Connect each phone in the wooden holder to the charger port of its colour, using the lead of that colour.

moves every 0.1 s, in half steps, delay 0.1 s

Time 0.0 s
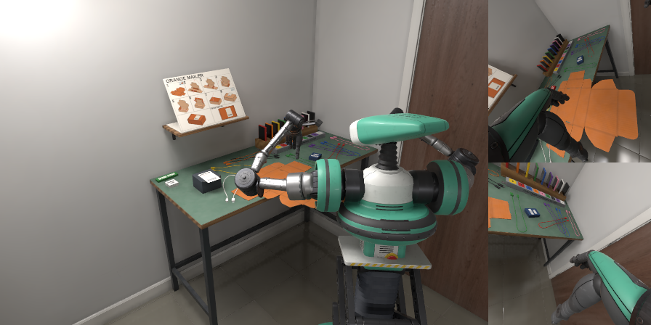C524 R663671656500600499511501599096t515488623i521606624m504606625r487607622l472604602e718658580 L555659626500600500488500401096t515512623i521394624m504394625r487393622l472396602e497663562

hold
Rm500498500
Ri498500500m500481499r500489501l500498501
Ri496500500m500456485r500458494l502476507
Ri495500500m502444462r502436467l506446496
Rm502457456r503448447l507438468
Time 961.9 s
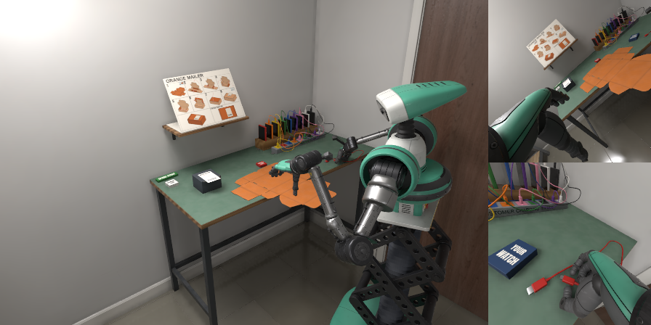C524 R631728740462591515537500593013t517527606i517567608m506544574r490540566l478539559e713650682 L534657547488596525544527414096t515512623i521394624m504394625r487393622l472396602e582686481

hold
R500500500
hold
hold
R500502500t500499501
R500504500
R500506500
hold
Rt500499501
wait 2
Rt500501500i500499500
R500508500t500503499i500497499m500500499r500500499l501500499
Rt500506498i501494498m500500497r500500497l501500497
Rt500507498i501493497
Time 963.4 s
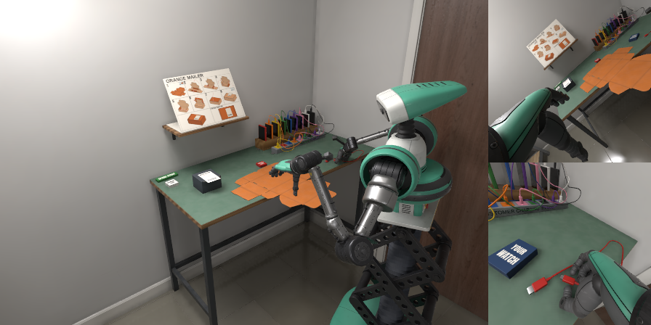C524 R631728740461591515537500593011t518528605i518565607m506544573r490540565l479539558e713651682 L534657547488596525544527415096t515512623i521394624m504394625r487393622l472396602e582686481

Rt500507499m500500497r500500497
Ri500497499m500500497r500500497l501500498
Rt500504500i500498500m500500497l501501498
Rt500504500i500498501m500500497r500500497l500501498
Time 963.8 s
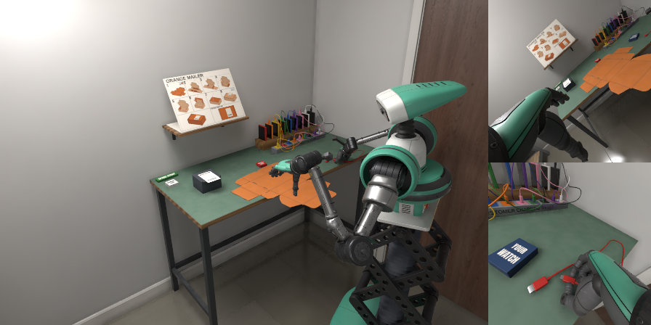C524 R631729740461591515537500593003t518534604i518560605m507544569r490540561l479539555e713651682 L534657547488596525544527415096t515512623i521394624m504394625r487393622l472396602e582686481

Ri501496500m500500497r500500497l500500498
Rt500504499m500500497l500500498
Rt500505499i501495499m500500497r500501497l500501498
Rm500500497l500501498
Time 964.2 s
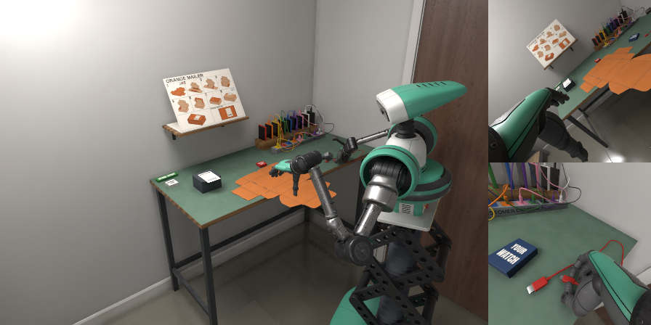C524 R631729740462591515537500593002t519535605i519559606m507544565r490540558l479540553e713651682 L534657547488596525544527415096t515512623i521394624m504394625r487393622l472396602e582686481

Rt499506498i500495498m500501498
R500504500r499501499l500501499
R500496500
R500486500
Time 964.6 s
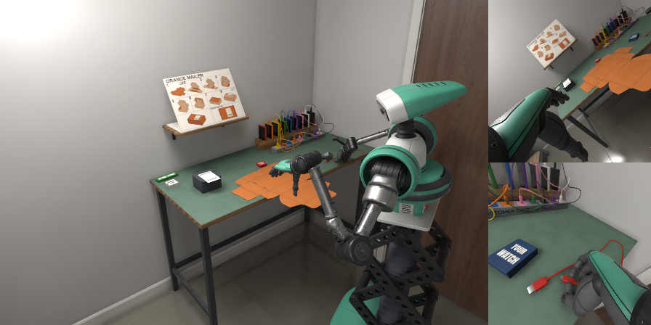C524 R631728740462591515537500593002t518535605i518559607m507545563r490542556l478542551e713651682 L534657547488596525544527414096t515512623i521394624m504394625r487393622l472396602e582686481

R499480502500494500500t500505499i501495498r500502499
R496480502500490500500t500502500i500497499
R494488501500484500500m500500501r500501501
R492494501500478503500m500500502l501499501
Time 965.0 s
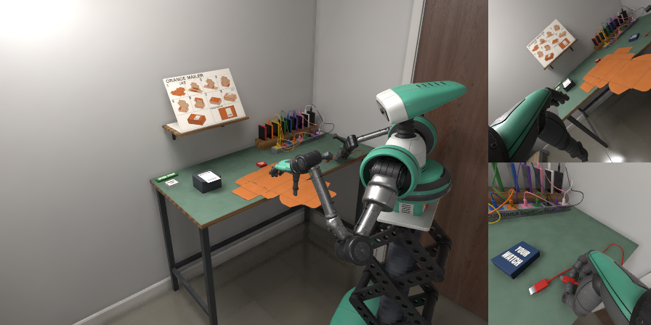C524 R630725740461591513531500595002t518535606i518559607m507545563r490543556l478542551e715648682 L534657547488596525544527414096t515512623i521394624m504394625r487393622l472396602e582686481

R492500501500476503500r500499502
R490500503500478503500l500499502
R490498503499478502500
R492498501499476502500
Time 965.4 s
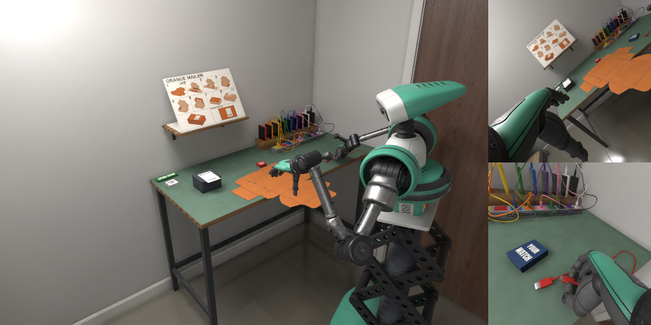C524 R628725741458590505514501599002t518535606i518559607m507545565r490542558l478541553e716646681 L534657547488596525544527414096t515512623i521394624m504394625r487393622l472396602e582686481

R492498501500476503500
R492500501500478503500
R490500503500478503500
R490500503500476503500
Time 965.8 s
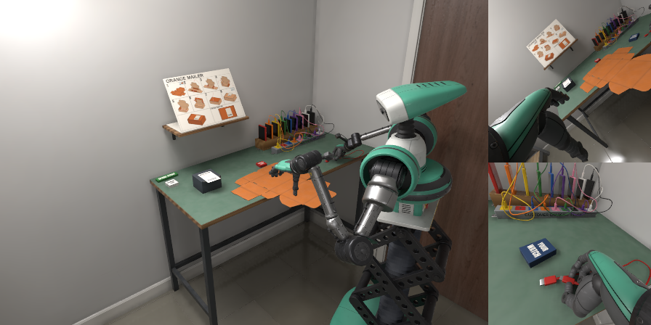C524 R626725741456590498497501600002t518535606i518559607m507545565r490542558l478541553e716645681 L534657547488596525544527414096t515512623i521394624m504394625r487393622l472396602e582686481

R492498501500476503500
R492500501499478502500
R492500501499478502500
R489500502500476503500
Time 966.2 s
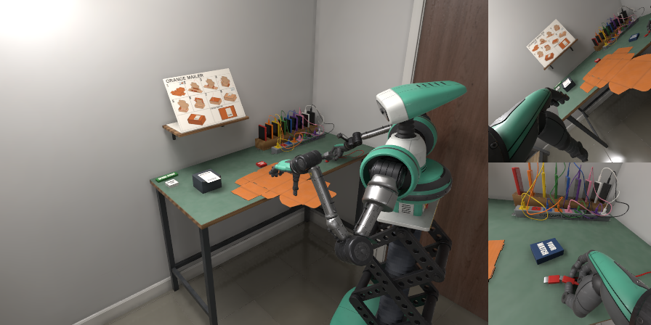C524 R624725741456589490480501598002t518535606i518559607m507545565r490542558l478541553e716645681 L534657547488596525544527414096t515512623i521394624m504394625r487393622l472396602e582686481

R489498502500476503500
R489498502500478503500
R489498502500478503500
R490500500499478502500
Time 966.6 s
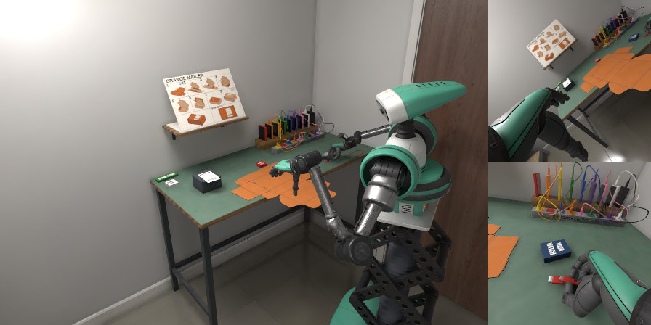C524 R622725741456588483464500593002t518535606i518559607m507545565r490542558l478541553e715647682 L534657547488596525544527414096t515512623i521394624m504394625r487393622l472396602e582686481

R490504500500482500500
R490508497502488501500
R492506497
R498502499500498500500
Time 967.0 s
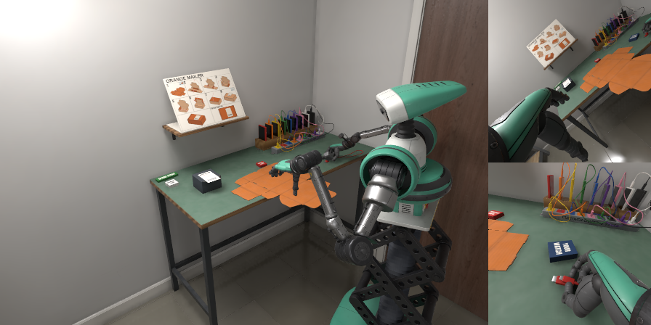C524 R620726740457588479456500590002t518535606i518559607m507545565r490542558l478541553e713650682 L534657547488596525544527414096t515512623i521394624m504394625r487393622l472396602e582686481

hold
hold
R500502500t500501500i500498499m500499501r500500501l501500500
R500504500499500502500m500499502l501500501
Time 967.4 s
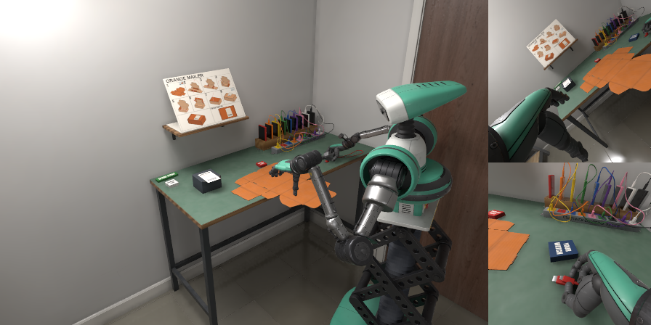C524 R620726740457588479456500590002t518535606i518559607m507544565r490542558l478541553e713650682 L534657547488596525544527414096t515512623i521394624m504394625r487393622l472396602e582686481

R500506500496500505500r500499502
R500508500494500511500m500500502
R501508498493498512500
R500508500493498512500i500499500r500500501l500500501
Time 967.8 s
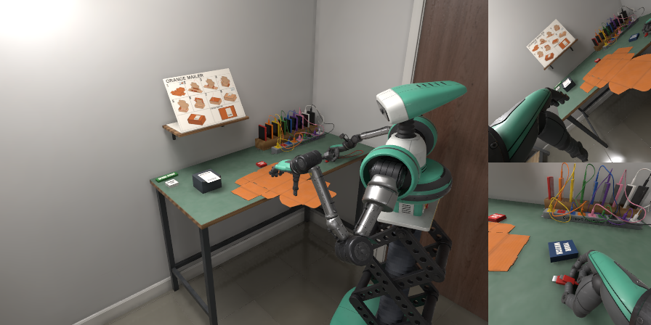C524 R620726740452584476455500589002t518535606i518559607m507544567r490541560l479540554e713651682 L534657547488596525544527414096t515512623i521394624m504394625r487393622l472396602e582686481

R500508500496500509500t501500500m500500502
R500506500497502508500t500500501r500500502l500499502
Ri500499500m500500502
Ri500500501m500500502
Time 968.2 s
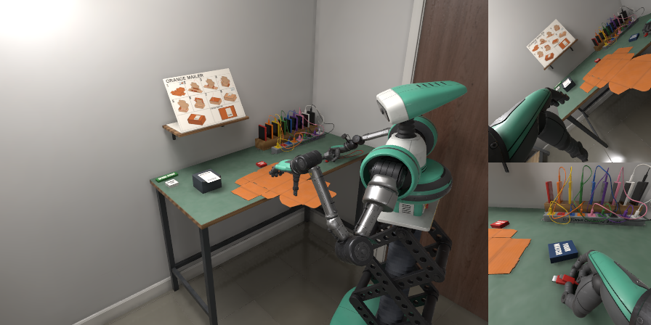C524 R620727741447581474456500590002t518535606i518559607m507544569r490541562l478540556e713652682 L534657547488596525544527414096t515512623i521394624m504394625r487393622l472396602e582686481

Rr500499502l501500501
Rm500500502l501500501
Rt499501500i500499499
Rt500505498i501496498
R498502499t500508496i501492496m500500497r500501498l500501498
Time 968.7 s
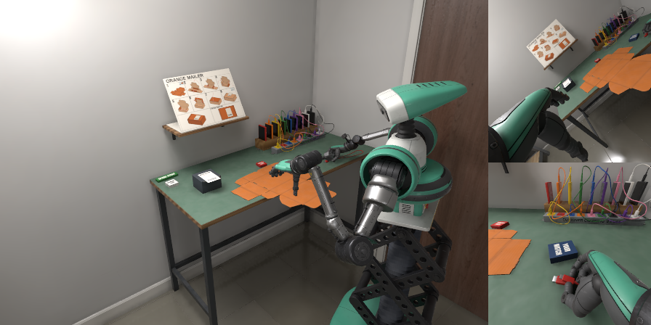C524 R620727741447581474456500590002t518535606i518560607m507543571r490540564l479539557e713652682 L534657547488596525544527414096t515512623i521394624m504394625r487393622l472396602e582686481

Rt501510495i502490495r500500497
R500498500m500500497l500500498
R501496498t501509496i502492496m500500497r500500497l500501498
R500494500t500508497m500500497l500501498
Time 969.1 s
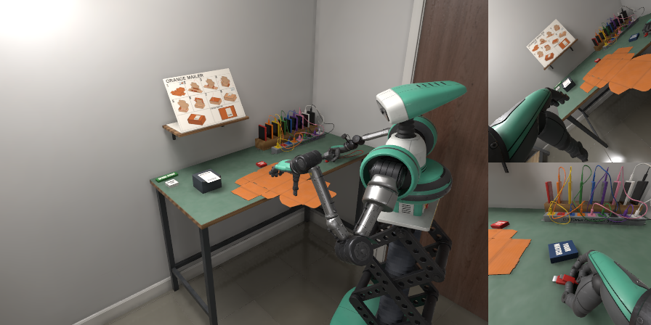C524 R620727740447581474456500590000t518536605i519559607m507544568r490540561l479540555e714651682 L534657547488596525544527414096t515512623i521394624m504394625r487393622l472396602e582686481

R500492500500498500500t500504499i500495498m500500497r500501497l500501498
R500488500i500496498m500500497r500501497l500501498
R500484500l500501498
R500482500m500501498
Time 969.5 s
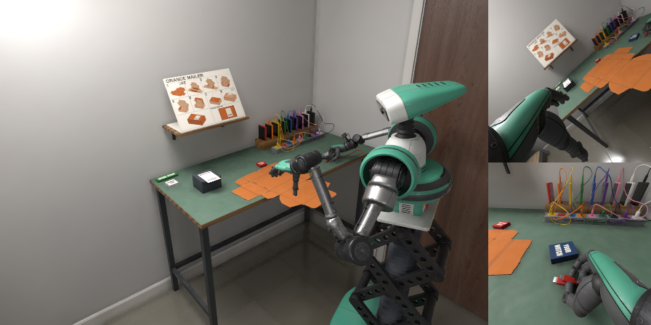C524 R620725740447581474455500589001t517536606i518559607m507544564r490541558l478542552e714650682 L534657547488596525544527414096t515512623i521394624m504394625r487393622l472396602e582686481

R500478500r499501499l500500499
R500478500
R500484500
hold
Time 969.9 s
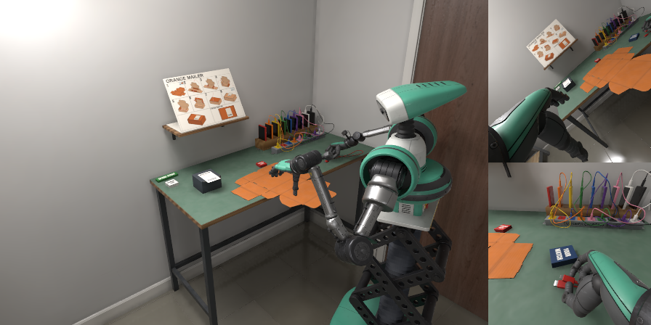C524 R620721740447581474455500589001t517536606i518559608m507545563r490542556l478542551e715648681 L534657547488596525544527414096t515512623i521394624m504394625r487393622l472396602e582686481

hold
hold
R500488500i501495498r500501499
R500472500t501505498
R504448501
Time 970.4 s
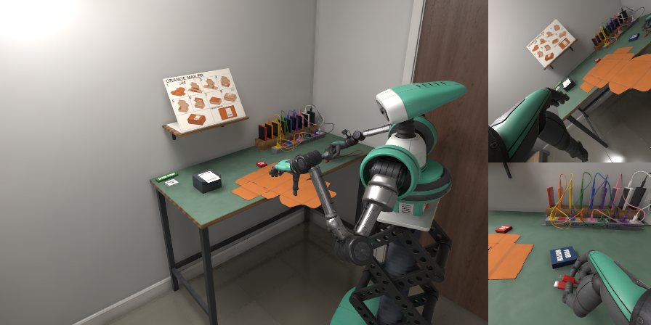C524 R620719740447581474455500589001t517536606i519559608m507545563r490543556l478542551e715646681 L534657547488596525544527414096t515512623i521394624m504394625r487393622l472396602e582686481

R509430502
R515410506
R521394508
R526382509i501494497
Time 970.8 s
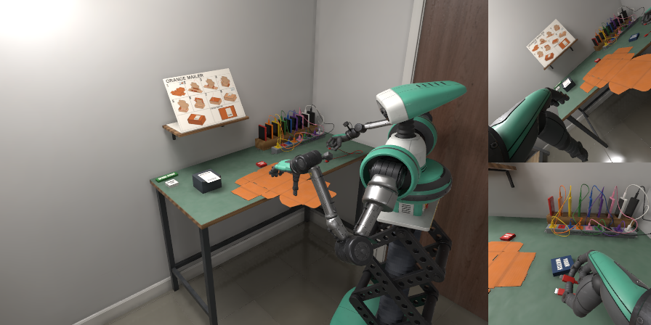C524 R622703741447581474455500589001t518536606i519559608m507545563r490543556l478542551e719636679 L534657547488596525544527414096t515512623i521394624m504394625r487393622l472396602e582686481

R527378510
R526376509501498498500t501507497i501493496e520462480
R523378510506496495500t501508496i501492496
R515380506518490489500t501509495i501491495
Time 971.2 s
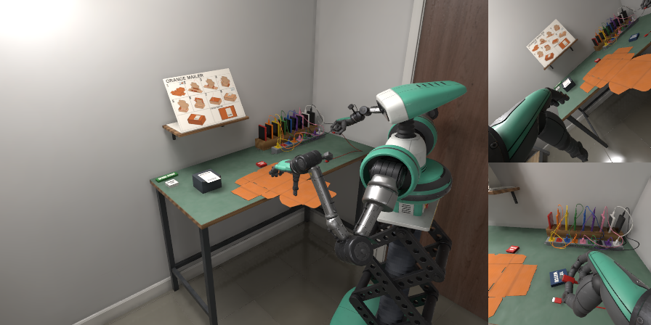C524 R627677743448582474455499589001t518536606i519559608m507545563r490543556l478542551e724626675 L534657547488596525544527414096t515512623i521394624m504394625r487393622l472396602e582686481

R506384502530484483500t501510495i502490495
R498386499541478478500t500507497i501493496
R496388499546476475500t500504498i501495497m500501499e493484500
R494388498548476473500e485478504
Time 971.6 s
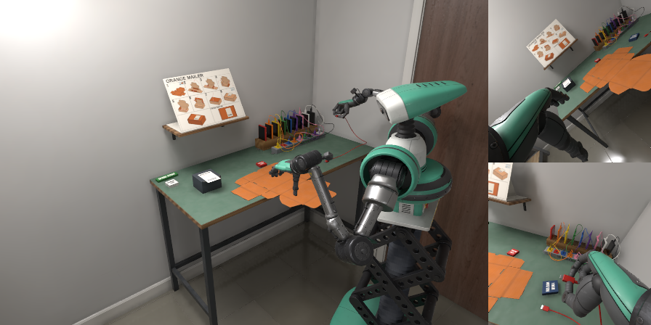C524 R629653745462592490443485581001t517536606i518559608m507545563r490543556l478542551e724622674 L534657547488596524544527414096t515512623i521394624m504394625r487393622l472396602e582686481

R494388498548478473500i501495498e484472501
R495390496548482476500t501505498e485456494
R497392498551488478500t501506498
R494396498554494481500i501495497
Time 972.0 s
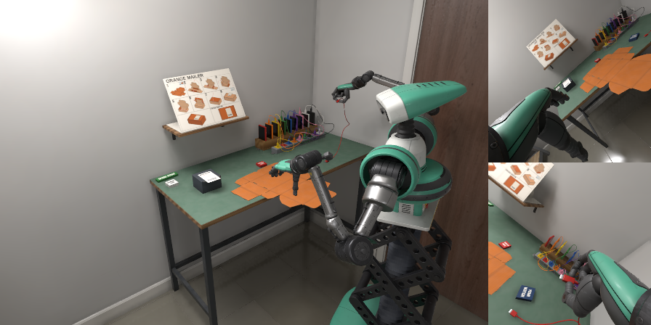C524 R629630746480596519428472564002t517535606i518559608m507546562r490543556l478542551e721613672 L534657547488596524544527414096t515512623i521394624m504394625r487393622l472396602e582686481

R493398500556498485500t501507497i501493496
R494402501558500486500t501505498i501494497
R496404502558502486500t501507497e498450466
R495410504557504488500t501505497
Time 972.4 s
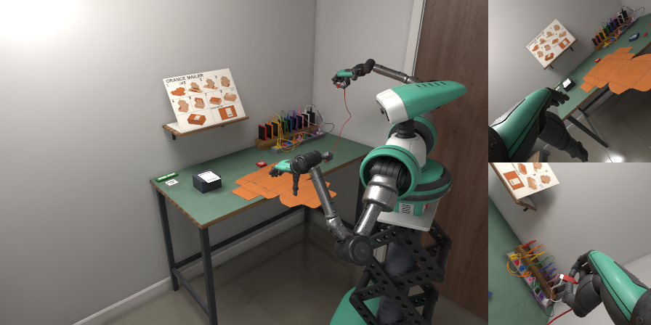C524 R628608747491582557423458548001t518536606i518559608m507546562r490543556l478542551e720602666 L534657547488596524544527414096t515512623i521394624m504394625r487393622l472396602e582686481

R495420504556508489500
R494434508555514494500t500507497
R494444511556520499500t500505498i501495497
R493452512555524504500
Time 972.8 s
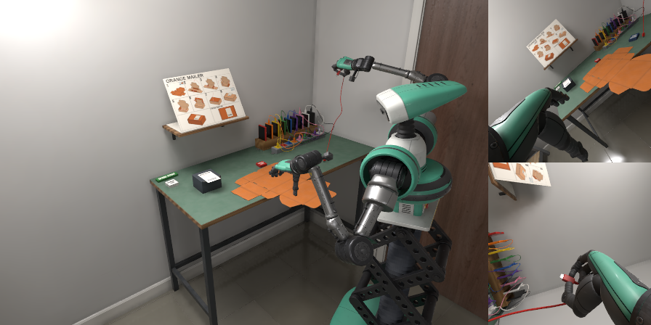C524 R627591749501554584423447535001t518536606i518559608m507546562r490543556l478542551e718596661 L534657547488596525544527414096t515512623i521394624m504394625r487393622l472396602e582686481

R492456514556524505500t501507497i501493496
R492458514554524505500t501508496i502492496
R492460514549524504500t501509495i502491495
R494468511539518504500t501510495i502490495
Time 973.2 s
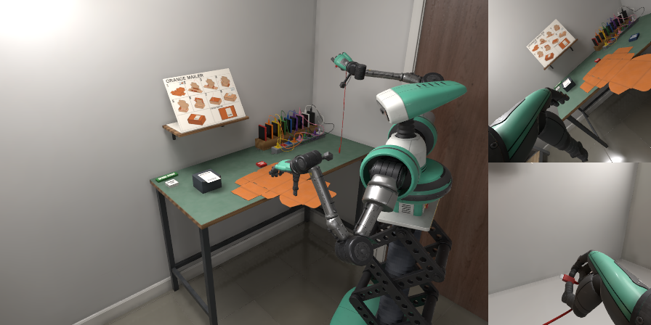C524 R626581753516518597429433524001t518536606i519559607m507546562r490543556l478542551e713596666 L534657547488596524544527414096t515512623i521394624m504394625r487393622l472396602e582686481

R498480506526512502500t501512494i501489494
R500490503513506502500
R502496501504502501500i502489494
hold
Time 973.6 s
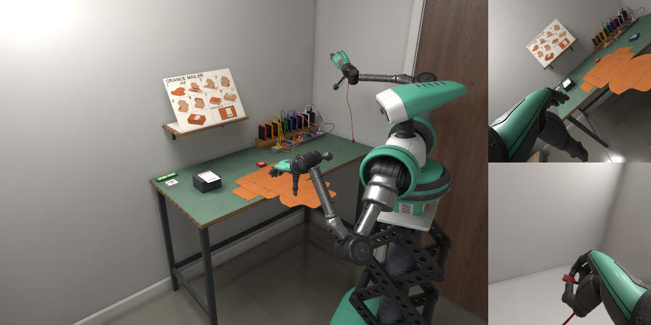C524 R625576754523503597432429518001t518536605i518559607m507546562r490543556l478542551e710597668 L534657547488596525544527414096t515512623i521394624m504394625r487393622l472396602e582686481

hold
hold
hold
hold
